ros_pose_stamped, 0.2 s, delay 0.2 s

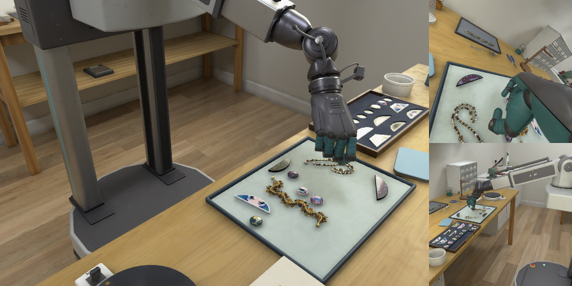R 701 44 808, 3 -1 -100, 82 -57 3, 13, tips 17 26 104, 17 70 106, 7 36 86, -9 32 78, -18 32 70. Base. Camera 989 -553 1234, -63 57 -53, 67 74 0
pose: {position: {x: 0.7010, y: 0.0438, z: 0.8077}, orientation: {x: 0.886, y: 0.463, z: 0.009, w: 0.011}}
gripper: {position: 0.0127}
thumb: {thumb_x: 0.0172, thumb_y: 0.0256, thumb_z: 0.1041}
index: {index_x: 0.0174, index_y: 0.0703, index_z: 0.1057}
middle: {middle_x: 0.0066, middle_y: 0.0363, middle_z: 0.0864}
ring: {ring_x: -0.0086, ring_y: 0.0316, ring_z: 0.0783}
little: {little_x: -0.0181, little_y: 0.0322, little_z: 0.0702}
base: {forward: 0.0000, left: 0.0000, turn_left: 0.000}

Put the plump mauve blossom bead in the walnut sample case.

pose: {position: {x: 0.7209, y: -0.0353, z: 0.7838}, orientation: {x: 0.915, y: 0.403, z: 0.007, w: 0.017}}
gripper: {position: 0.0126}
thumb: {thumb_x: 0.0180, thumb_y: 0.0261, thumb_z: 0.1041}
index: {index_x: 0.0176, index_y: 0.0706, index_z: 0.1054}
middle: {middle_x: 0.0066, middle_y: 0.0364, middle_z: 0.0869}
ring: {ring_x: -0.0086, ring_y: 0.0314, ring_z: 0.0777}
little: {little_x: -0.0176, little_y: 0.0329, little_z: 0.0704}
